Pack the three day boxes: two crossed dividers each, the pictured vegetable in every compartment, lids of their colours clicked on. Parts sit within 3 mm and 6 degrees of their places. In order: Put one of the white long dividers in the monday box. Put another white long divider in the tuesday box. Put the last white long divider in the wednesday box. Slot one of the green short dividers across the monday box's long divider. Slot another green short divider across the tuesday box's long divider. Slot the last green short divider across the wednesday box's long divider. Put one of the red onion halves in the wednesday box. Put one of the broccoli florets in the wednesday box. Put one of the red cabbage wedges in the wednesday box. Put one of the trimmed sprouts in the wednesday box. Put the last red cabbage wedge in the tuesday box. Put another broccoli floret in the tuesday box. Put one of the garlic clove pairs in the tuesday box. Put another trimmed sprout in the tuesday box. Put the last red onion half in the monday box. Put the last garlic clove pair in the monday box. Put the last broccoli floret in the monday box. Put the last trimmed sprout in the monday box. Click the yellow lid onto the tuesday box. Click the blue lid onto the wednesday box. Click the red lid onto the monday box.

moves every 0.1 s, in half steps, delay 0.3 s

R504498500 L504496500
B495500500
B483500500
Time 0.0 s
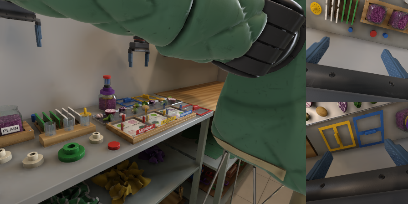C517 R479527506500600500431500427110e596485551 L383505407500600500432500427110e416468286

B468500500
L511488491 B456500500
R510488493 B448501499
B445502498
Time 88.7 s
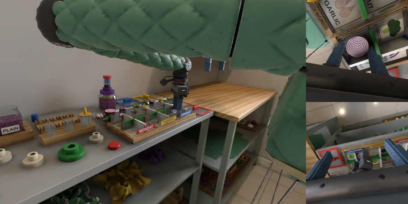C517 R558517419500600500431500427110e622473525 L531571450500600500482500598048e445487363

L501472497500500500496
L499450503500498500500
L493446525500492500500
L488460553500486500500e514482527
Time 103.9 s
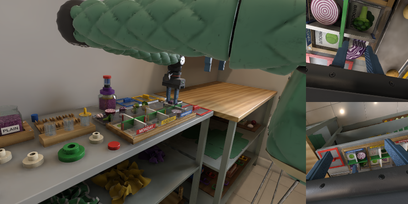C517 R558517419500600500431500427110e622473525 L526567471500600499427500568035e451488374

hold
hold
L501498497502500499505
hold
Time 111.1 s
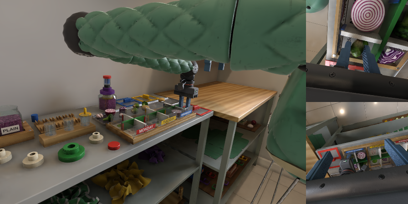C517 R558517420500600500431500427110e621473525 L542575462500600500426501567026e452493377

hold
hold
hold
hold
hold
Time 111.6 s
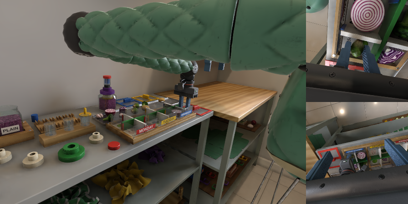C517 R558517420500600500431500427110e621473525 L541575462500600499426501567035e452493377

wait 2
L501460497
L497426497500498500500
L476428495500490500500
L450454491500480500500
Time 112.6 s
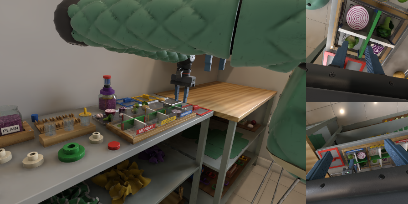C517 R558517420500600500431500427110e621473525 L536562461500600500421500561037e450486372

L406498491501464502500
L406496491501464502500
L406496491500464500500
L402498491500464500500
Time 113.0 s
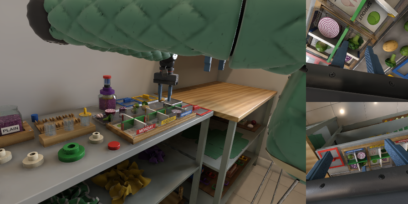C517 R558517419500600500431500427110e622473525 L513561459501600500406501535037e443486359

L406498489500466500500e489502459
L404498490501464502500
L407500493501464502500
L412502493500466500500
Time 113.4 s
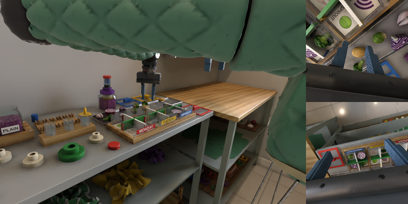C517 R558517419500600500431500427110e622473525 L492561458501600500400501508037e439486347

L422516493500470500500
L436526493501474502500e496518491
L463528495501482502500
L486522498500490500500
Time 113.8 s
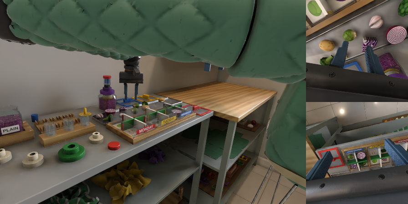C517 R558517419500600500431500427110e622474525 L472562456501600500402501482037e436486338

L498516496
L500500500501498502500
hold
hold
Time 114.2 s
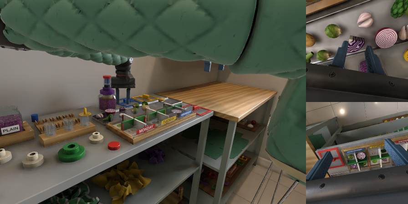C517 R558517419501600500431500427110e622473525 L465568456501600500404501471037e435489335

hold
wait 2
L504496500
hold
hold
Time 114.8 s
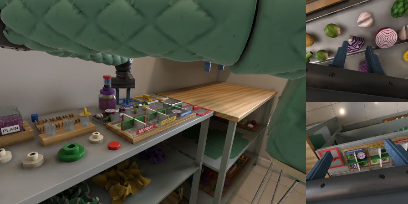C517 R558517419500600500431500427110e622473525 L464568456500600500405500470037e435489335

hold
L502508499500500500512
L502520499
L502522499
L502516499
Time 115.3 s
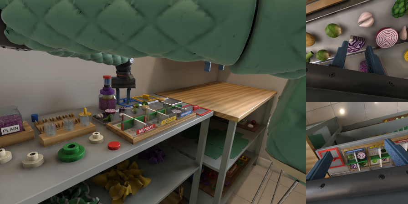C517 R558517419500600500431500427110e622473525 L465568456500600500405500470037e435489335

L502516499
L501516497
L501510497
hold
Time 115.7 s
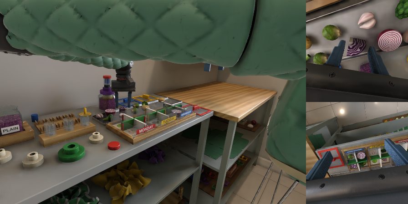C517 R558517419500600500431500427110e622473525 L465573456500600500405500470049e435492335

hold
L502496499500500500485
hold
hold
hold
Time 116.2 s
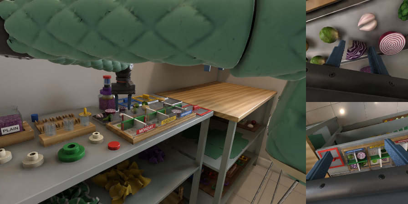C517 R558517419500600500431500427110e622473525 L465575456500600500405500470049e435493335

L502494499
Re505510502 L502476499e502490510
L502456499500502500500
L503444497500514500500
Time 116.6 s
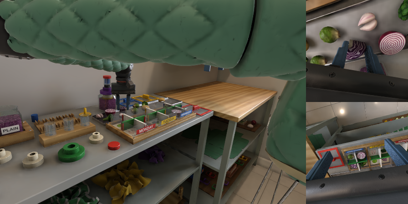C517 R558517419500600500431500427110e622473525 L465575456500600500405500470035e435493336

L508444494500526500500
L513448490500534500500
L520454485500536500500
L525462478500534500500e500482496
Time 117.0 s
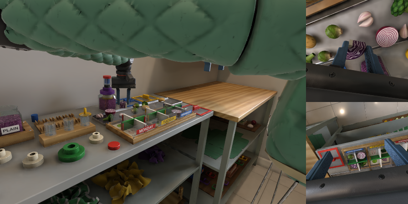C517 R558517419500600500431500427110e622473525 L465566456500600500403500477035e435489335

L534470472500536500500
L539482470500536500500
L540490472500534500500
L541496469498534501500
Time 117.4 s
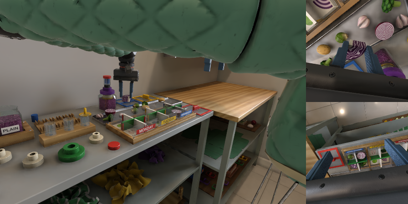C517 R558517419500600500431500427110e622473525 L470558452500600500400500504035e435484332

L541498469497536499500
L541498469499534498500
L543498468500534500500e498504496
L543498468500534500500e499502498
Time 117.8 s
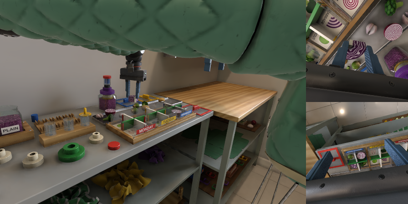C517 R558517419500600500431500427110e622474525 L478556446500600500405500530035e434483329

L541502469500534500500e499504498
L538514472500534500500e499510498
L530522478500530500500
L520548485499518498500
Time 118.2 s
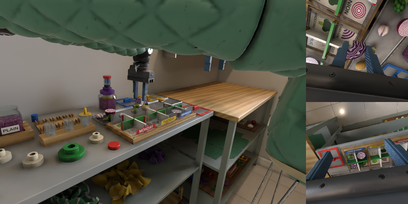C517 R558517419500600500431500427110e622473525 L487557439500600500416500554035e434483327

L507566495
L503562497
L501540497
L502518499
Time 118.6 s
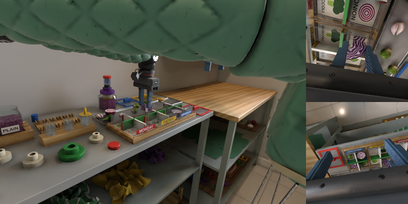C517 R558517419500600500431500427110e622474525 L492563435500600500427500568035e434486326

hold
hold
hold
L502498499500500500505
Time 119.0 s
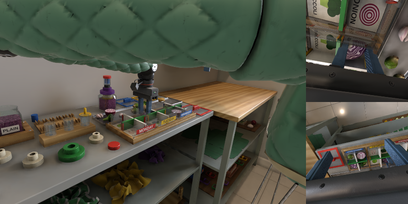C517 R558517419500600500431500427110e622474525 L492573435500600500427501568035e434492327

hold
hold
hold
hold
hold
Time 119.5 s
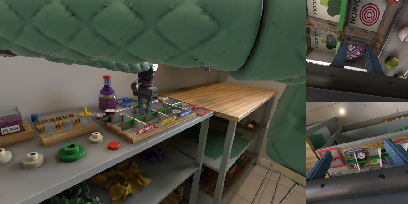C517 R558517419500600500431500427110e622474525 L492573435500600500427501568040e434492327

L501468497
L502440504
L499440529501496502500
L501454556500492500500
L498474586500488500500e518490580
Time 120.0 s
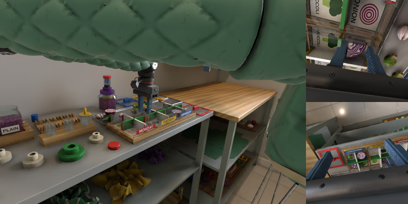C517 R558517419500600500431500427110e622474525 L492569435501600500427500568040e434491326

L499490603500486500500
L500496609500484500500
L499494607501484502500
L498500606501484502500e535510598
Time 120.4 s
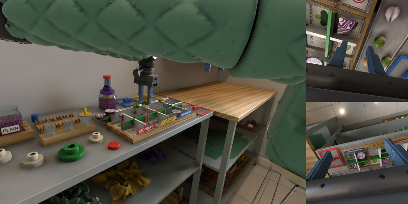C517 R558517419500600500431500427110e622474525 L492561450500600500422500563040e436486336

L498504604501486502500e538514597
L499514588503488501500e535520579
L500528570503488501500
L497528543
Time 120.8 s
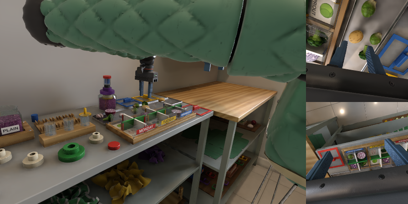C517 R558517420500600500431500427110e622474525 L491561471500600499416501554040e442487356

L498528516500496500500
L498514501
L499502498
L501498497503500501500
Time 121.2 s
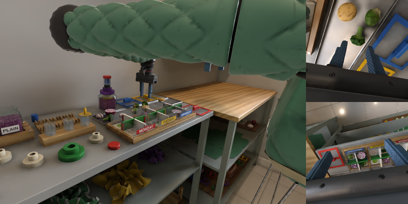C517 R558517420500600500431500427110e622474525 L491566487500600499412500547040e448490370

hold
hold
hold
hold
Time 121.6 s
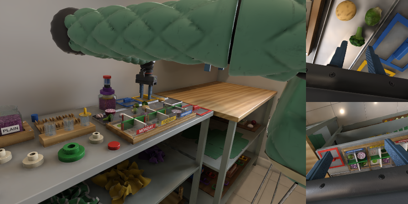C517 R558517419500600500431500427110e622473525 L491568488500600500411500546040e448492370

L498496495
hold
hold
hold
L501506497500500500510
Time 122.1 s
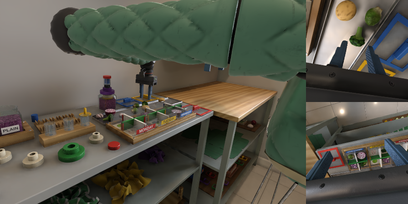C517 R558517420500600500431500427110e622474525 L491568488500600500411500546040e448492370

L501512497
L500512500500498500500
L500512500
L501518497
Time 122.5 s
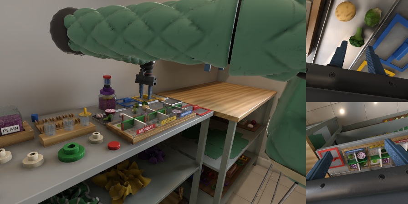C517 R558517420500600500431500427110e622474525 L491569487500600500411500546040e448492370

L501524497
L501522497e507520510
L501518497e507516510
L501508497e504510509
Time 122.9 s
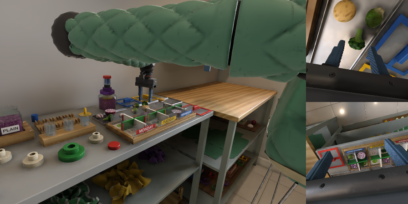C517 R558517420500600500431500427110e622474525 L491573488500600500411500546050e449495371

hold
hold
hold
hold
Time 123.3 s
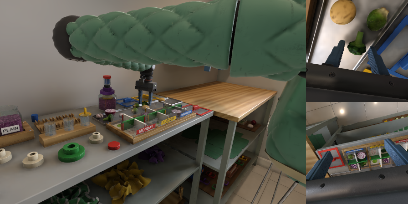C517 R558517419500600500431500427110e622474525 L491577488500600500411500546050e449496371

hold
L501498497500500500483
hold
hold
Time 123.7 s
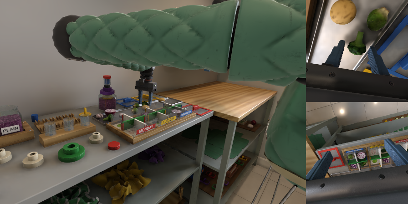C517 R558517419500600500431500427110e622474525 L491577488500600500411500546050e449496371

hold
hold
hold
L499484498
L499464498
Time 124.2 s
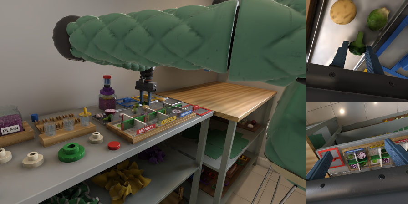C517 R558517420500600500431500427110e622474525 L491577488500600500411500546036e449496371

L502442490500502500500
L506420480500506500500e496466491
L510422458500510500500e487464475
L518442431500512500500e481476456
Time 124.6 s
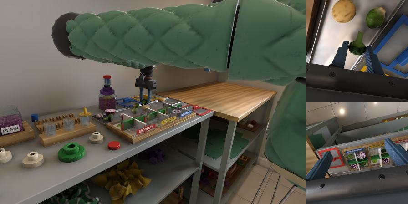C517 R558517420500600500431500427110e622474525 L491573488500600500411500546036e449495371

L524466411500512500500e473488444
L529490402499510498500e473506440
L529492402499510498500e475500439
L530504399499512498500e477510438
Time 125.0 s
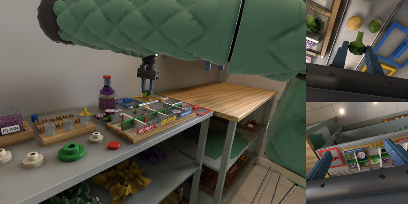C517 R558518419500600500431500427110e622474525 L494559477499600500415499552036e445486363

L529496402500512500500e481500441
L530498399498512501500
L528498400498512501500
R501498497 L528500400499512498500
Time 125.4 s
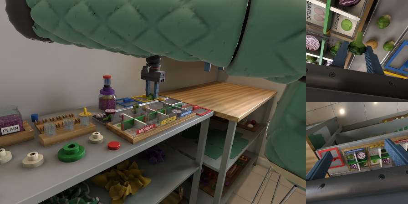C517 R558517420500600500431500427110e622474525 L500558456500600501419500559036e440485349

L526506410499510498500
L522518425499508498500e492512458
L514540452498506501500
L507562482
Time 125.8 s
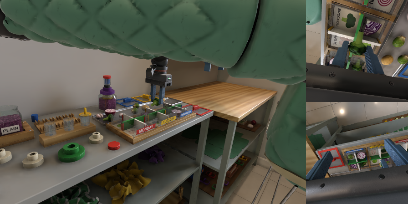C517 R558517419500600500431500427110e622474525 L506558435500600501425500566036e436485335

L505566496
L502550499
L502528499
hold
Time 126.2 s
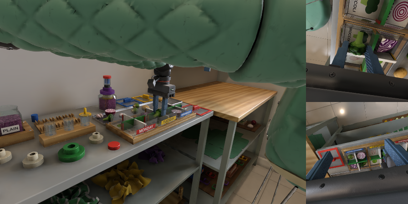C517 R558517419500600500431500427110e622474525 L509569427500600500427500569036e434489329

L502498499
hold
hold
hold
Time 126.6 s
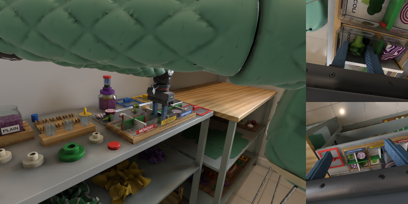C517 R558517419500600500431500427110e622474525 L509575427500600500427500569036e434494329

hold
L503498501
hold
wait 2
L501496497500500500504
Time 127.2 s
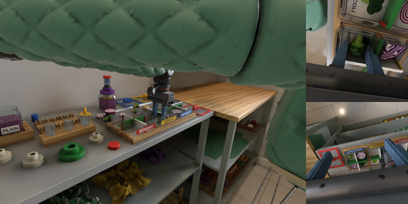C517 R558517419500600500431500427110e622474525 L509575427500600500427500569036e434494330

hold
L502498499
hold
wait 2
L501462497e499480498
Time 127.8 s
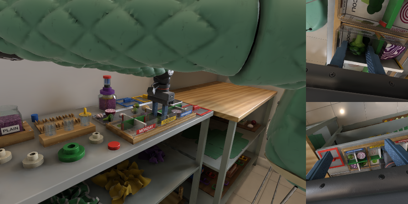C517 R558517419500600500431500427110e622474525 L509575427500600500427500569040e434494330

L497428499e500464496
L479428507500494500500e497464488
L456456515500490500500e496480482
L431474526500486500500
L415492531500484500500
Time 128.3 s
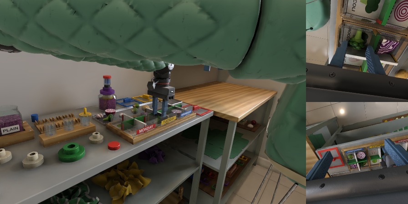C517 R558517420500600500431500427110e622474525 L508569427500600500427500569040e434489329

L406494535500482500500
L408498534500482500500e499502492
L410500533501482502500
L413504532501482502500
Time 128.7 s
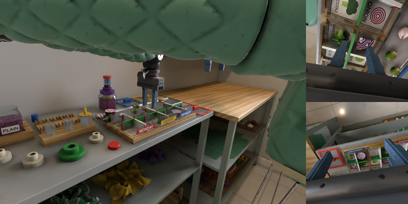C517 R558517419500600500431500427110e622474525 L495561433500600500421500561040e434486324

L429514527501486502500
L445526520500488500500
L470528511500492500500
L487522506501496502500
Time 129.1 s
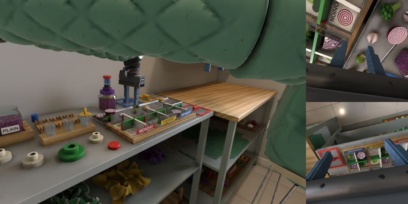C517 R558517419500600500431500427110e622474525 L474562440500600500413501550040e433486322

L498510501501498502500
L502502499e501504513
Re503504501 Le502500510
hold
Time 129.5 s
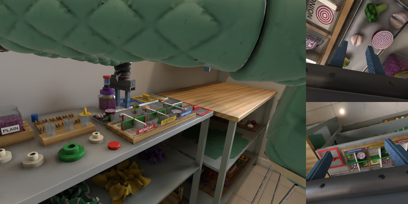C517 R558517419500600500431500427110e622474525 L466568443500600499410501544040e433490323

hold
hold
hold
L502512499500502500500
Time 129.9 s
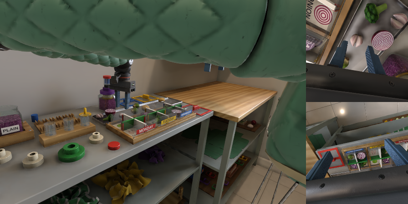C517 R558517419501600500431501427110e622473525 L466569443500600500410500544040e433490323

L503526501500506500500
L503534501500508500500
L503534501501506502500
L502528499501504502500
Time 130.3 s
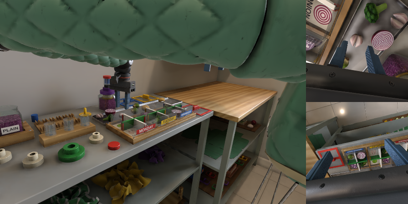C517 R558517419500600500431500427110e622473525 L466569443500600500410500544040e433490324

L503518497
L501506497
hold
hold
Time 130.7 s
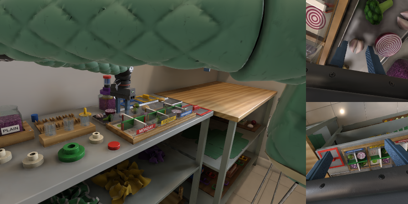C517 R558517419500600500431500427110e622473525 L466577443500600500413500549040e433494325

hold
L502498499500500500487
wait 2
L502496499
L502484499
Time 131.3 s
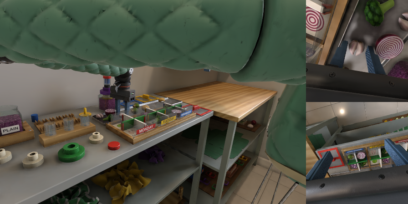C517 R558517419500600500431500427110e622473525 L466579443500600500413500549040e433495325

L502464499e500486504
L508440499500502500500e501474506
Re503508501 L520420496500506500500e502468504
L541422495500510500500e501470508
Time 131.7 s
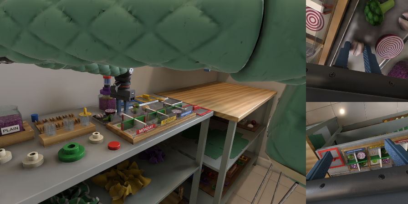C517 R558517419500600500431500427110e622473525 L466578443500600500413500549029e433495325

L570444491500510500500e503480516
L591468488500510500500e504490524
L597486486499512498500e505498531
L598494485499512498500
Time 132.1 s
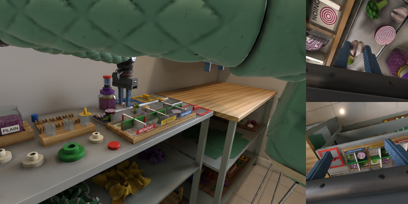C517 R558517419500600500431500427110e622473525 L469565443500600500414500551029e433487324

L601498486500510500500
L603502485500510500500
L601498486500512500500
L592504486500512500500e511506550
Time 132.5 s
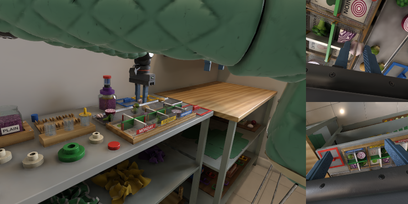C517 R558517419500600500431500427110e622473525 L490559440500600500419500559029e434484329

L573516488499508498500e510512542
L547538492499504498500e507530532
L520564496e504542520
L505566496e503542512
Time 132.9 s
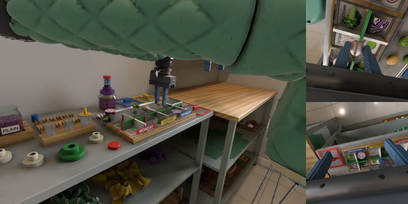C517 R558517419500600500431500427110e622473525 L512560437499600500425499566029e436485339

L499548498
L499528498
L501510497
hold
